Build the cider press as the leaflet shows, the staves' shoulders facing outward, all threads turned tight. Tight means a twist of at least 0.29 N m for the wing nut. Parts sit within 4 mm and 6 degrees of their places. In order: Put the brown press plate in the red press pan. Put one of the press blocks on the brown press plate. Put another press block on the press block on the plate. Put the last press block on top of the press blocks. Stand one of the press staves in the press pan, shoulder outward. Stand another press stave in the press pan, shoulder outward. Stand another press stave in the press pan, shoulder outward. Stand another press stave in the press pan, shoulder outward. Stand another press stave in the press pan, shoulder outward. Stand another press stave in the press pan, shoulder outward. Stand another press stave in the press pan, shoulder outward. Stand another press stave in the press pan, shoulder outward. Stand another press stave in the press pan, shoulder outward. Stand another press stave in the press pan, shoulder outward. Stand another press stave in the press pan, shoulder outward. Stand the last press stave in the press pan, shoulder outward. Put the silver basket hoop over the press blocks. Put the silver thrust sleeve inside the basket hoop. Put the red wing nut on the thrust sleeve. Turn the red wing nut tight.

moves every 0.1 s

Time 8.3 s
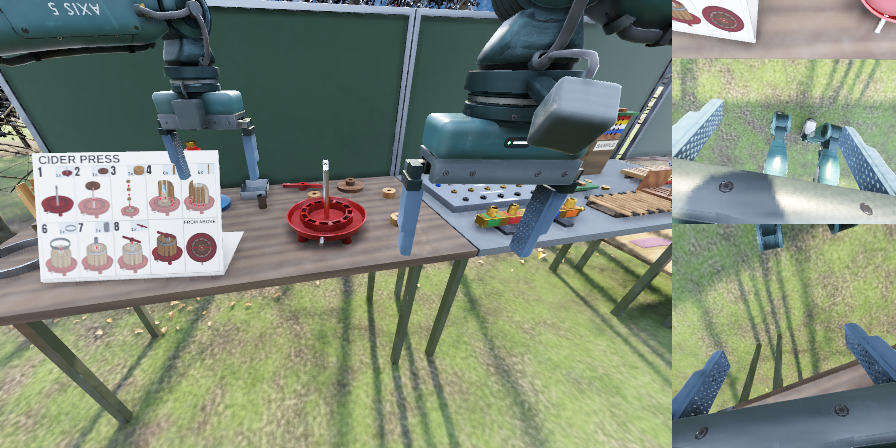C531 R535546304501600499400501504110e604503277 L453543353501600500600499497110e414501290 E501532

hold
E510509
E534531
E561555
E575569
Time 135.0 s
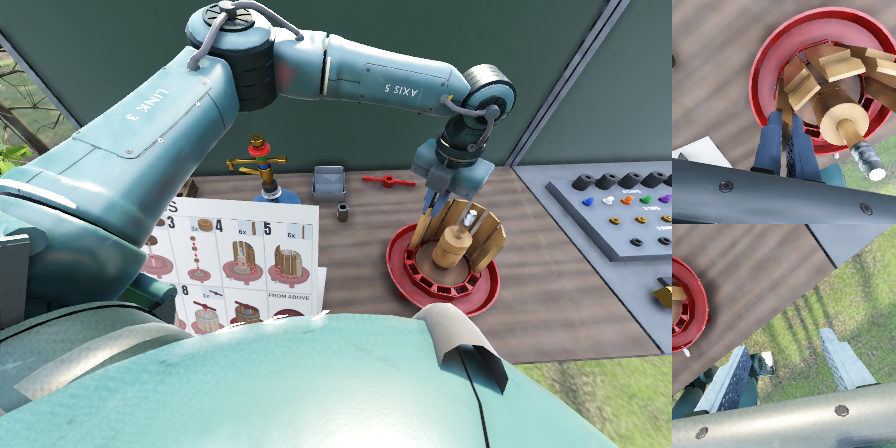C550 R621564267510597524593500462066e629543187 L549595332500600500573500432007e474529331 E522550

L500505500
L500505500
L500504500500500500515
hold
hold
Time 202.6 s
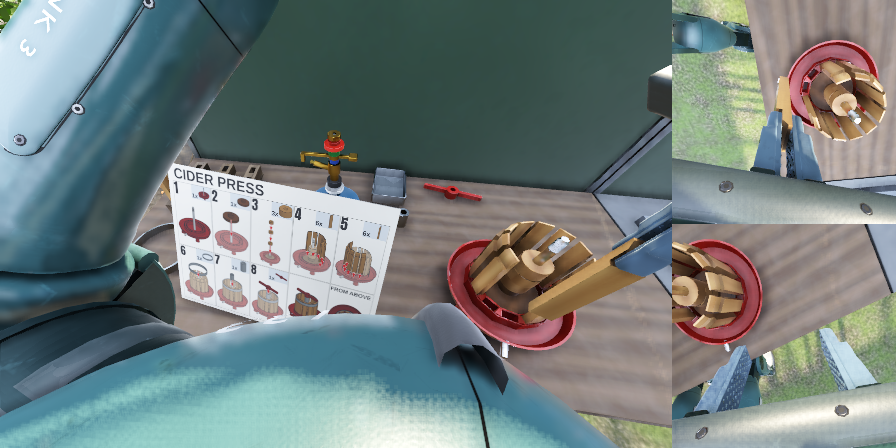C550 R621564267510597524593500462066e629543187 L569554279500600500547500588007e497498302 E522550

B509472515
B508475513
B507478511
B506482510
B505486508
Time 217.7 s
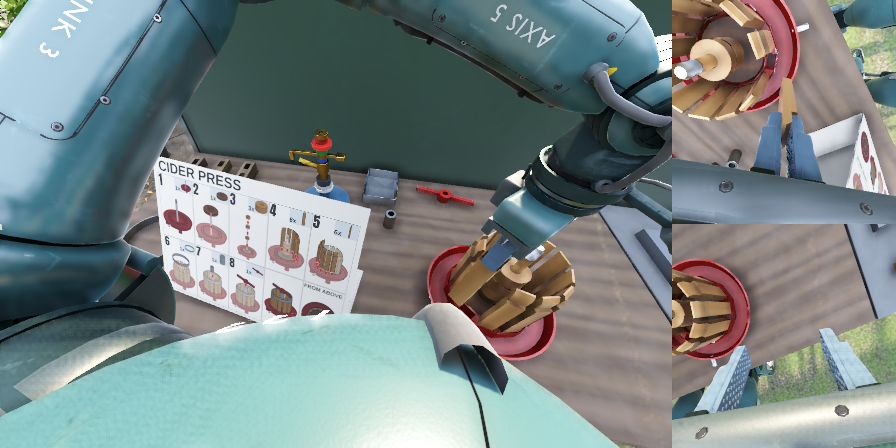C550 R621564267510597524593500462066e629543187 L558580292500600500415500447007e487501313 E522550

L524525493
L518523502
L511516505500500499500
L505510504
hold
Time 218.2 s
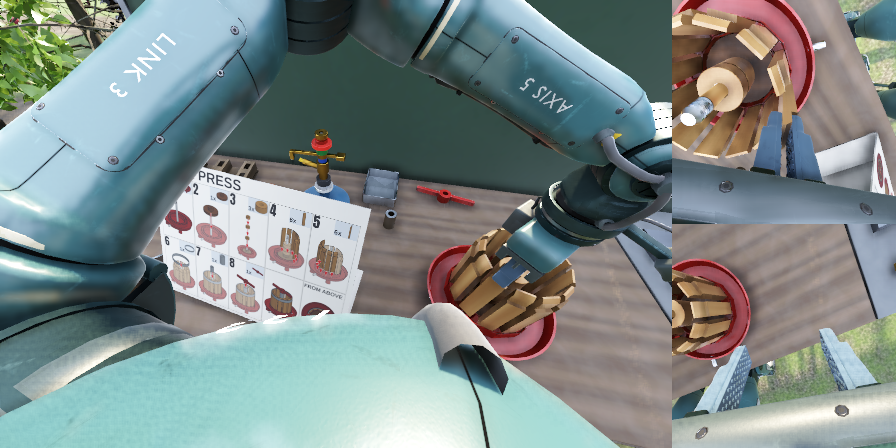C550 R621564267510597524593500462066e629543187 L565589293500600500416500447007e496508311 E522550

L500501501
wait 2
L501500500
L502500500
L503501500
L503501500
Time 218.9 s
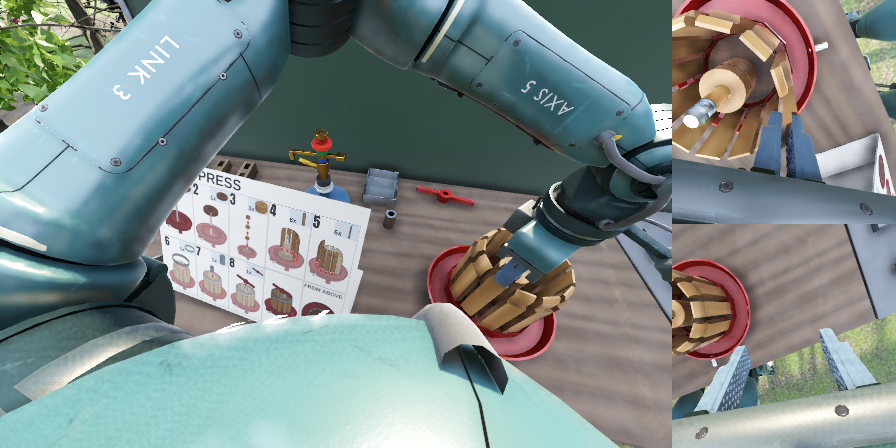C550 R621564267510597524593500462066e629543187 L566590293500600500416500446007e497509310 E522550

L502502500
L501503500
L500504500
L500505500
L500506500
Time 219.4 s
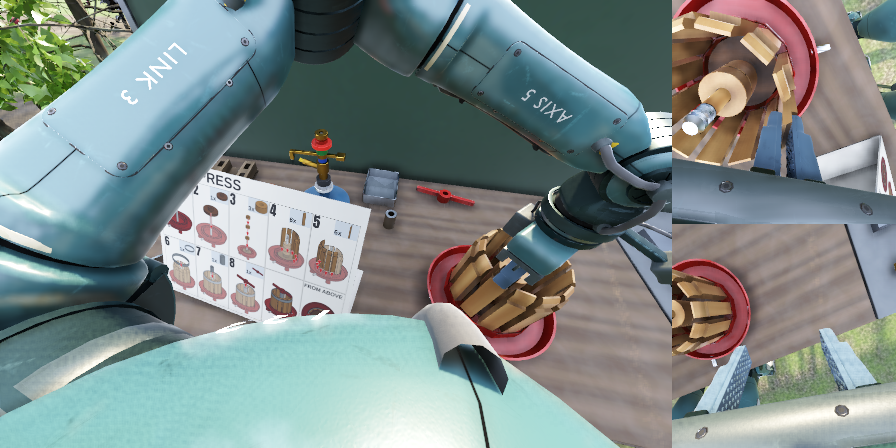C550 R621564267510597524593500462066e629543187 L566591293500600500416500446007e498510310 E522550

L500506500
L500505500
L500505500
L500505500
L500506500
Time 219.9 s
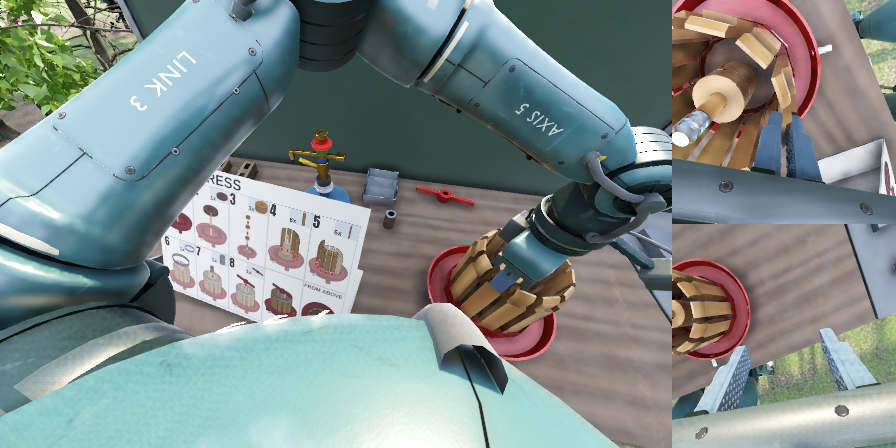C550 R621564267510597524593500462066e629543187 L566594293500600500416500446007e499511310 E522550

L500506500
L500505500
L500505500500500500515
hold
hold
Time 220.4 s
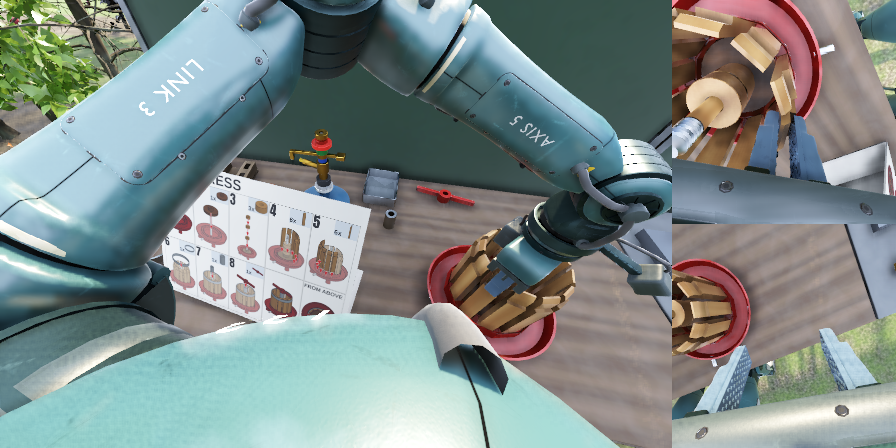C550 R621564267510597524593500462066e629543187 L566597293500600500416500446016e499513311 E522550

hold
hold
hold
hold
hold
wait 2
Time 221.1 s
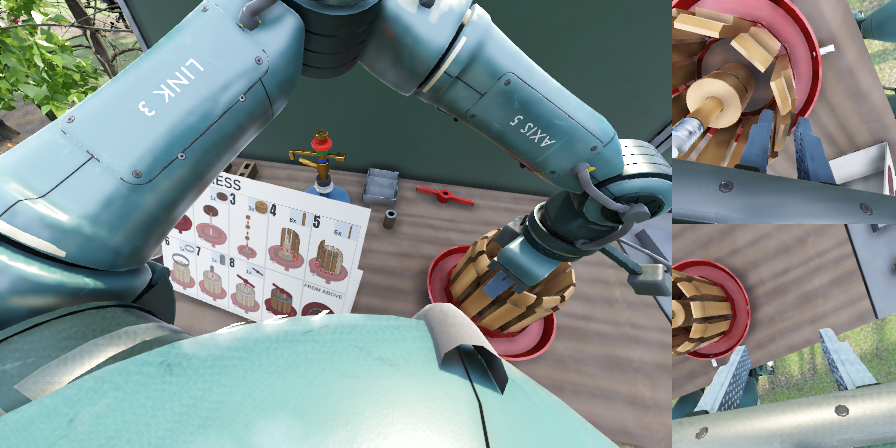C550 R621564267510597524593500462066e629543187 L566597293500600500416500446022e499513311 E522550

L500495500
L500488500
L498479502
L496474507500501500518
L488477519500504500500
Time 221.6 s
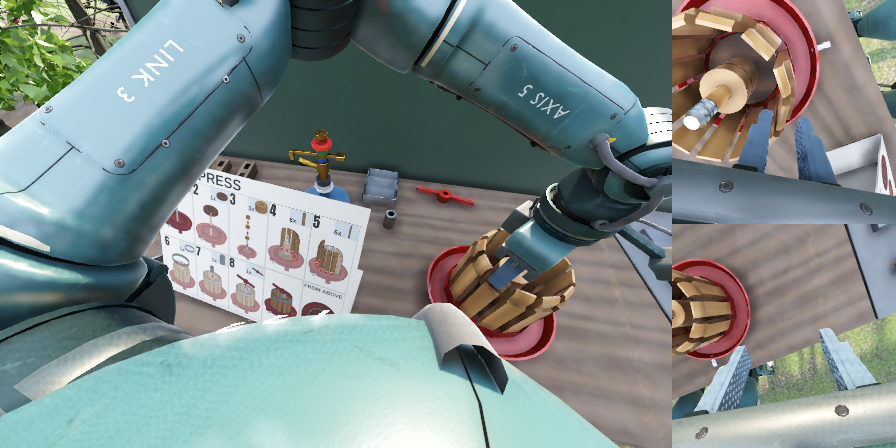C550 R621564267510597524593500462066e629543187 L565589294500600500415500447028e496509311 E522550

L479485531500508500500
L471494542500511500500
L465499549500512501500
L461501551500513501500
L460502550500514500500
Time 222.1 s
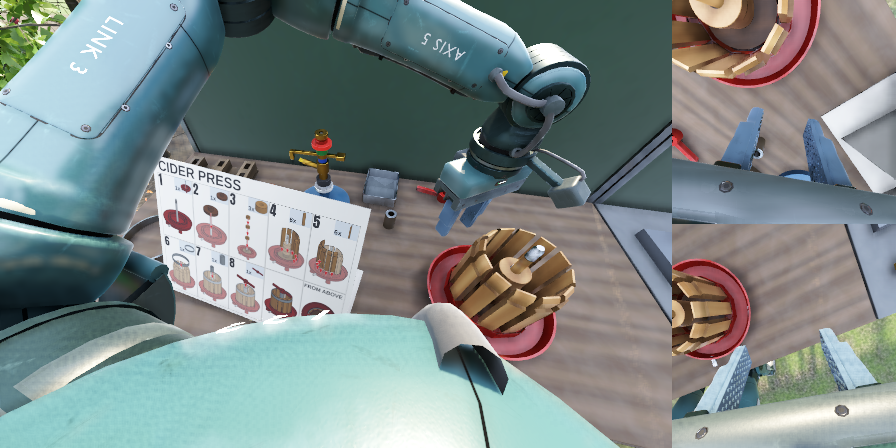C550 R621564267510597524593500462066e629543187 L549585317500600500406500465040e477508322 E522550

L457502548500515500500
L456501547500515501500
L454501545500515501500
L453501542501515500500e458505506
L451501540501515500500
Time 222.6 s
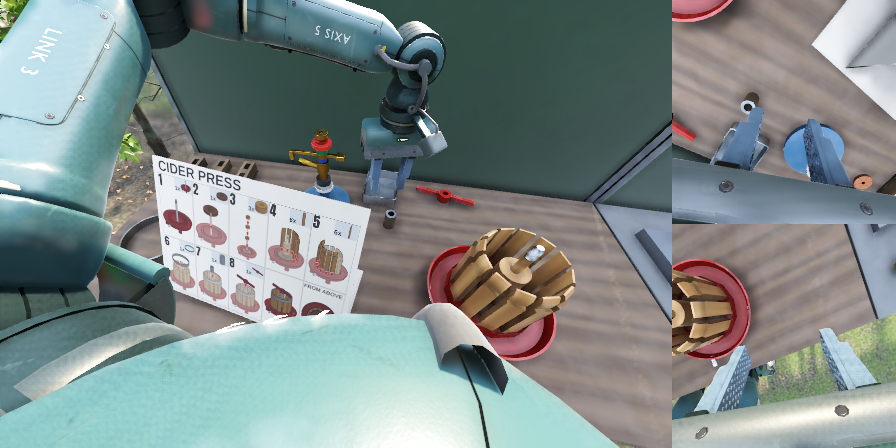C550 R621564267510597524593500462066e629543187 L525586343500600500400500493040e453512330 E522550

L449501537500515501500
L446502535500516501500
L445501533500516501500
L444501530500516500500
L443501526500516500500e461507490
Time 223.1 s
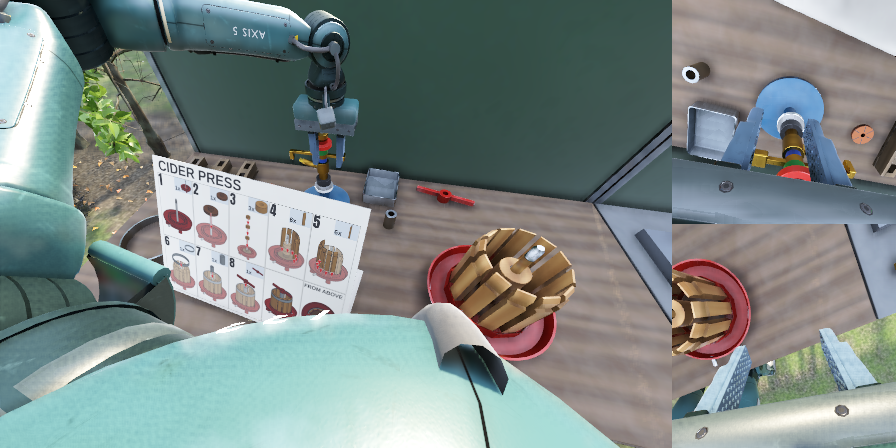C550 R621564267510597524593500462066e629543187 L495586362500600500403500523040e429518329 E522550

L441501523501517501500
L440502520500517501500
L437504517500516501500
L437505514500516500500
L437505510500516500500
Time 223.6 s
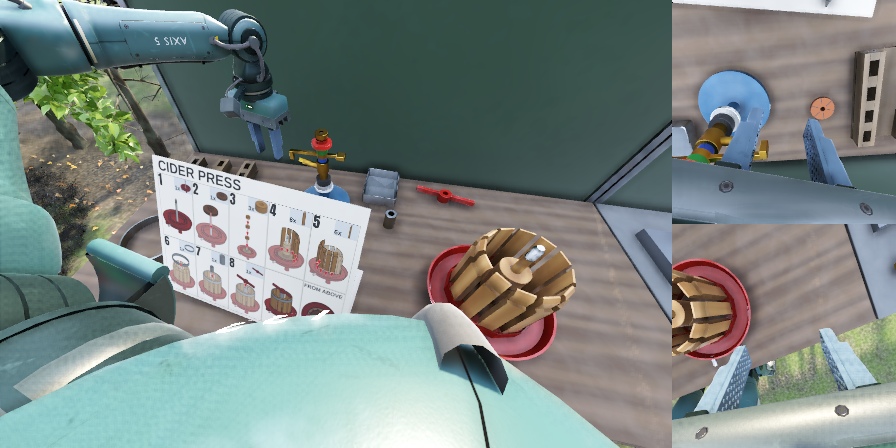C550 R621564267510597524593500462066e629543187 L462588373500600500414500551040e408524320 E522550

L437505507500516501500e469509478
L436506503500516501500
L438506501500515501500
L437507498500515500500
L437508496500515500500
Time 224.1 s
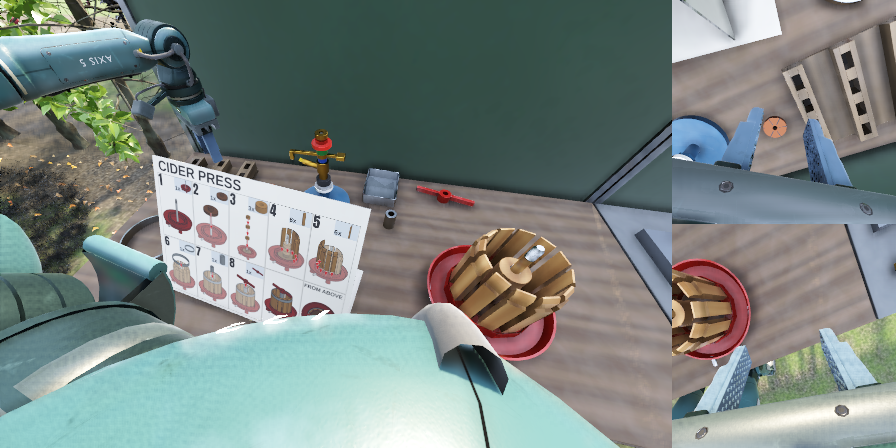C550 R621564267510597524593500462066e629543187 L427591374501600500433500574040e392532308 E522550

L440514493500514501500
L442521491499513501500
L446529490499512501500
L447534489500512501500
L450536488500512500500
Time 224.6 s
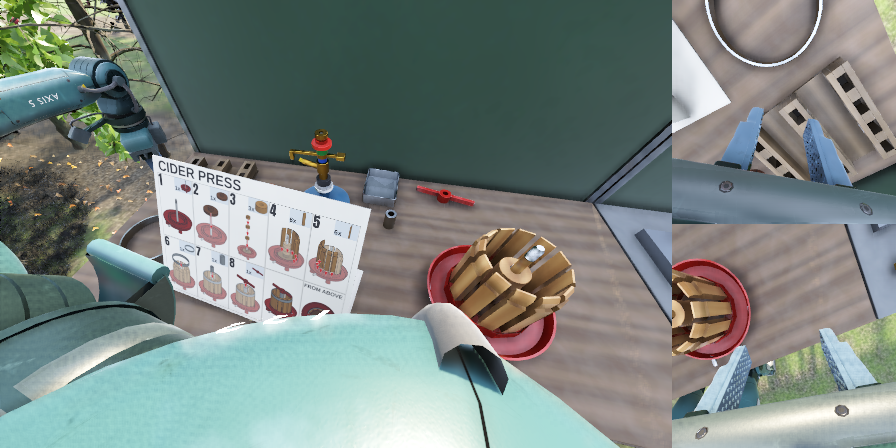C550 R621564267510597524593500462066e629543187 L395604370500600500453500588040e383540296 E522550

L452535487500511500500
L462533489500508500500
L474530492500506500500
L486523496
L495515499
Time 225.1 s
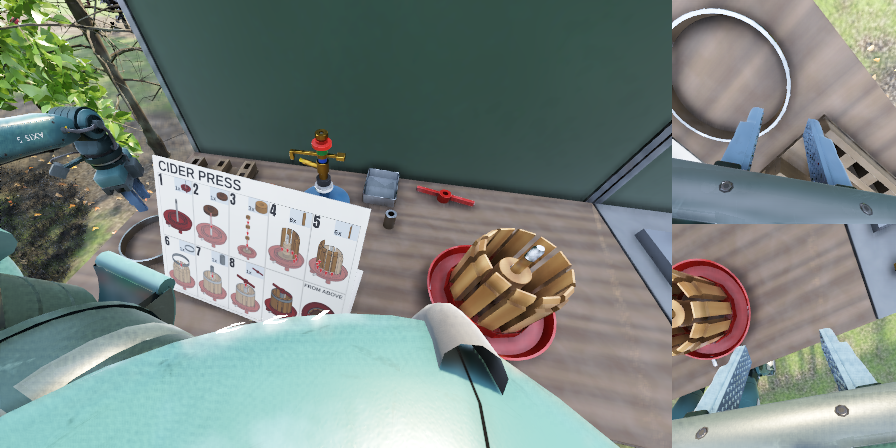C550 R621564267510597524593500462066e629543187 L377621365501600500465500594040e381543294 E522550

L499507500
hold
hold
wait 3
L501500500
hold
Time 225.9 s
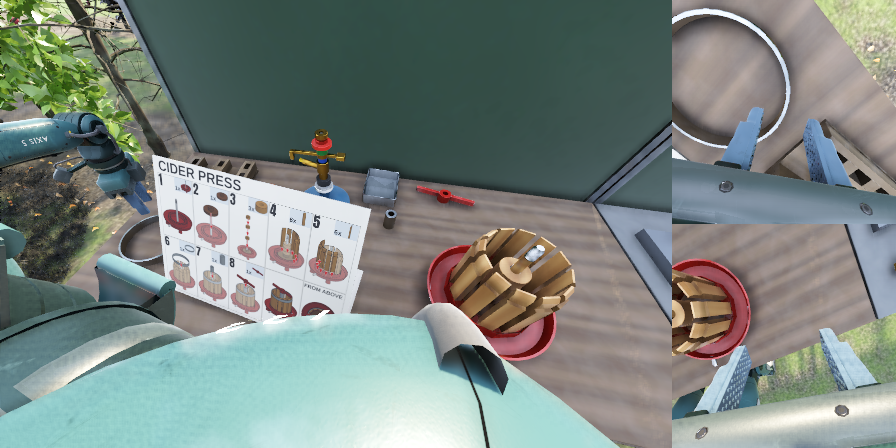C550 R621564267510597524593500462066e629543187 L377623365500600500465500594040e382543294 E522550

hold
hold
L499508500
L498518501
L498526501
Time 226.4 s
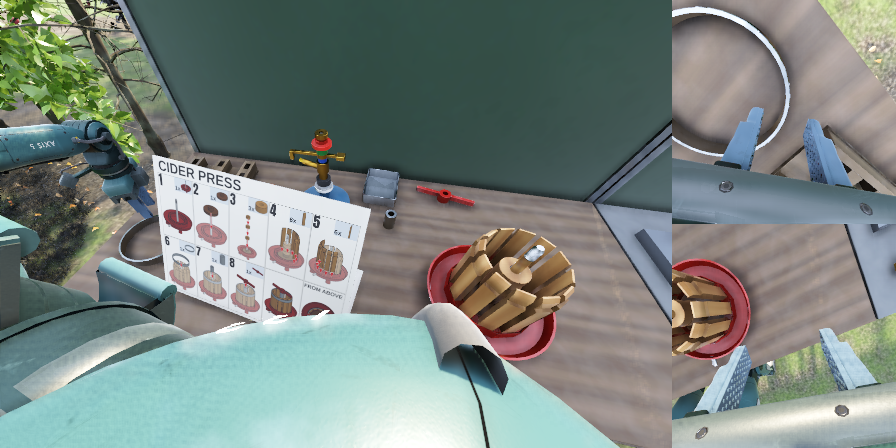C550 R621564267510597524593500462066e629543187 L376628365500600500465500594040e383543296 E522550

Re500499500 L499529501500501500482e507506512
L499525500
L500517500500500500464
L501508501
hold
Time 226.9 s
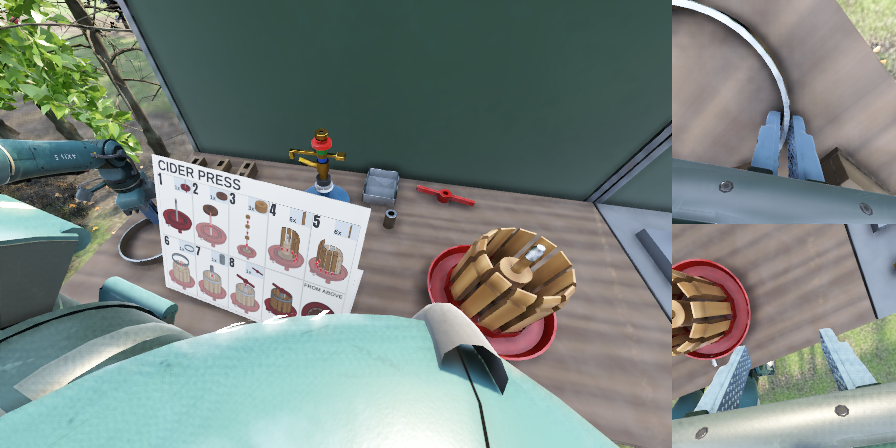C550 R621564267510597524593500462066e629542187 L376638366500600500465500594005e386545301 E522550

hold
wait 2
L500499499
L500495500
L500490500
L500481500500500500500
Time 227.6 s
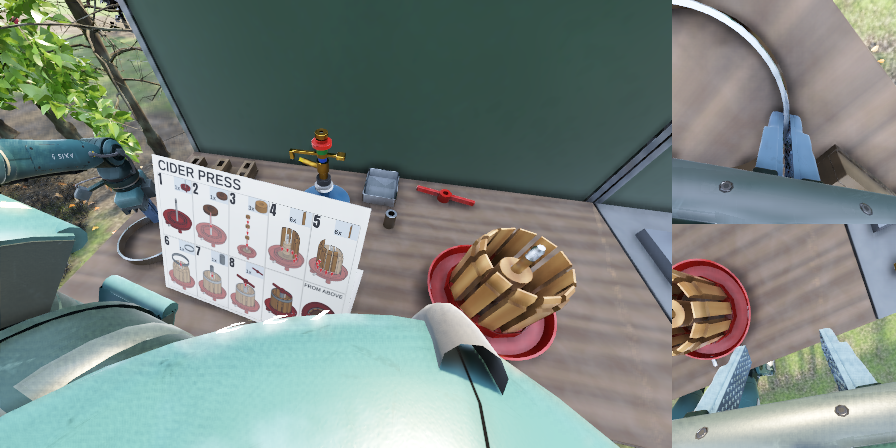C550 R621564267510597524593500462066e629542187 L376636366500600501465499594004e385545300 E522550

L501471499
L502462500
L503454501
L505445501
L507438501
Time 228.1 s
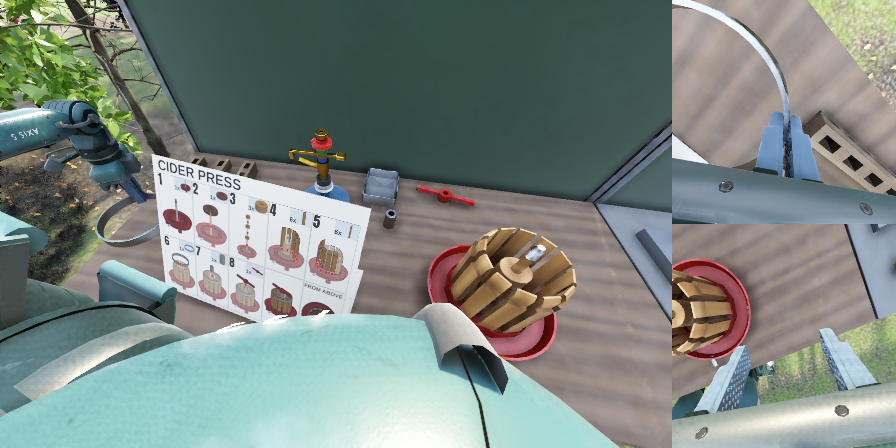C550 R621564267510597524593500462066e629542187 L378614366500600501466499594004e381543291 E522550

L507435501499499500500
L508435501
L508436501
L511438502
L521447502
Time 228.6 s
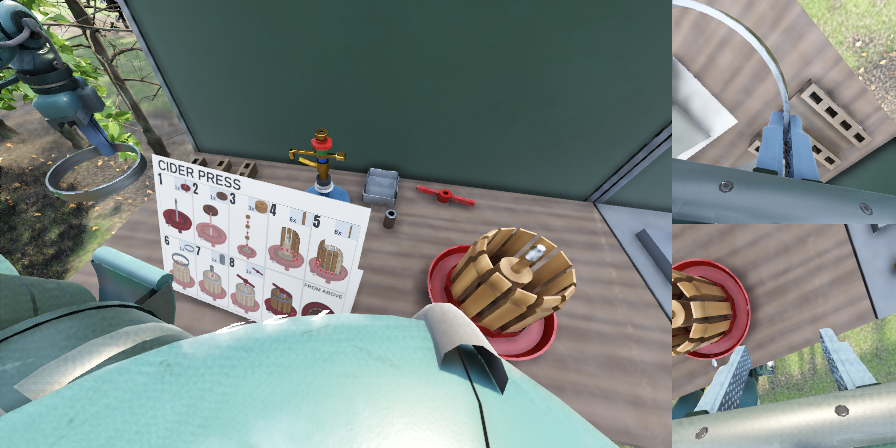C550 R621564267510597524593500462066e629542187 L382579366500600500465500594004e381541292 E522550

L534457503
L548472503
L559484502500500500500e509489513
L563492499501499500500e507490510
L565493496
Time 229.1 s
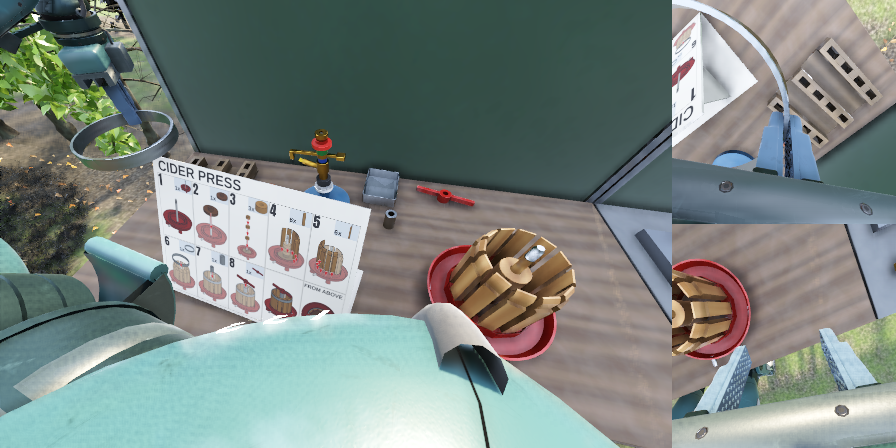C550 R621564267510597524593500462066e629542186 L408565367499600502464498593004e385536299 E522550

L565494493501499500500
L565494490502499500500
L565494486503499500500
L564494483502499500500
L562494479502498500500e519486519
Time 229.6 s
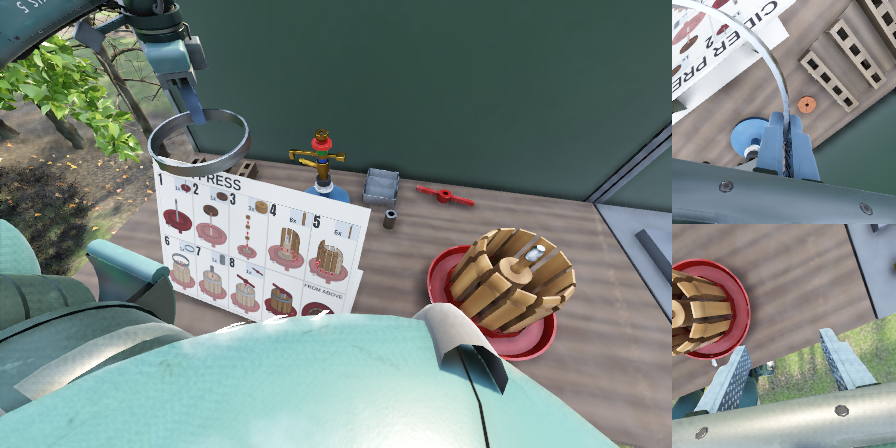C550 R621564267510597524593500462066e629542186 L443562360497600507462492592004e392531308 E522550

L561494476502498500500e522483519
L560494473502499500500e525482520
L559494470502499500500e530481521
L555494468502499500500e532480519
L550494468501499500500
